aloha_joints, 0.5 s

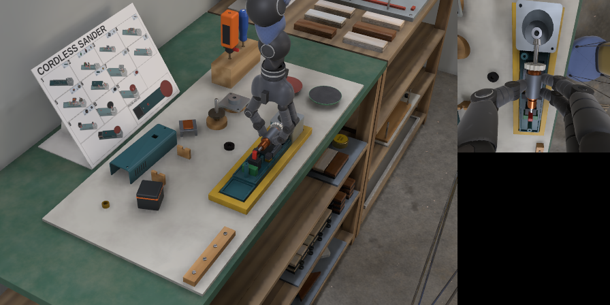R joints 84 42 -113 116 -68 -16 0, 601 -212 95, 0 -1 -100, -95 32 0, 24, tips 0 -24 176, 15 23 178, -15 22 178. Torso joints 927. Base. Camera 438 1167 1158, 15 -76 -63, -98 -19 0
[1.468, 0.737, -1.977, 2.026, -1.181, -0.278, 0.005, 0.16, 0.000, -0.024, 0.176, 0.015, 0.023, 0.178, -0.015, 0.022, 0.178, 0.927, 0.000, 0.000, 0.000]

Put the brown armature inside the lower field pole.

[1.452, 0.734, -1.980, 2.011, -1.168, -0.289, -0.008, 0.06, 0.000, 0.002, 0.164, 0.015, 0.000, 0.169, -0.015, 0.001, 0.170, 0.927, 0.000, 0.000, 0.000]
